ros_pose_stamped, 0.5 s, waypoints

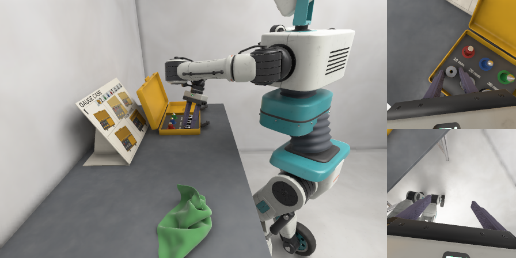R 330 -300 199, 0 0 -100, 0 -100 0, 128. L 481 194 37, -2 37 -93, 100 5 0, 47. Base. Camera -311 823 497, 69 -58 -43, -65 -76 -3
right_pose: {position: {x: 0.3299, y: -0.2996, z: 0.1991}, orientation: {x: -1.000, y: 0.000, z: 0.000, w: 0.000}}
right_gripper: {position: 0.1280}
left_pose: {position: {x: 0.4814, y: 0.1941, z: 0.0366}, orientation: {x: -0.677, y: -0.711, z: -0.132, w: 0.137}}
left_gripper: {position: 0.0470}
base: {forward: 0.0000, left: 0.0000, turn_left: 0.000}

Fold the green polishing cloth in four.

right_pose: {position: {x: 0.3301, y: -0.2993, z: 0.1993}, orientation: {x: -1.000, y: 0.000, z: 0.000, w: 0.000}}
left_pose: {position: {x: 0.4708, y: 0.1823, z: 0.0985}, orientation: {x: -0.677, y: -0.711, z: -0.132, w: 0.137}}
base: {forward: -0.0002, left: -0.0001, turn_left: 0.000}
